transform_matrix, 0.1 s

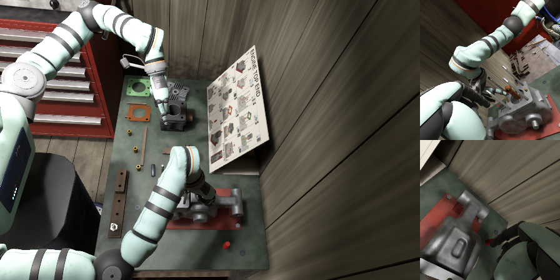R 591 -27 948, -25 -5 -97, 93 -30 -22, 49, tips 13 -3 104, 13 82 105, 5 36 62. L 474 186 1082, 8 -19 -98, -37 91 -21, 49, tips 13 3 105, 12 -81 106, 5 -37 62. Base. Camera 512 -331 1797, 12 51 -85, 99 -2 13
right matrix: 0.276 0.929 -0.248 0.591 0.954 -0.297 -0.052 -0.027 -0.121 -0.222 -0.968 0.948; gripper: 0.049; thumb: 0.013 -0.003 0.104; index: 0.013 0.082 0.105; middle: 0.005 0.036 0.062
left matrix: -0.926 -0.369 0.080 0.474 -0.377 0.906 -0.193 0.186 -0.001 -0.209 -0.978 1.082; gripper: 0.049; thumb: 0.013 0.003 0.105; index: 0.012 -0.081 0.106; middle: 0.005 -0.037 0.062
base: 0.000 0.000 0.000

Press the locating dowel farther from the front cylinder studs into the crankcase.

right matrix: 0.276 0.928 -0.249 0.593 0.953 -0.297 -0.052 -0.024 -0.122 -0.223 -0.967 0.946; gripper: 0.050
left matrix: -0.926 -0.369 0.080 0.474 -0.378 0.906 -0.193 0.186 -0.001 -0.209 -0.978 1.082; thumb: 0.012 0.003 0.105
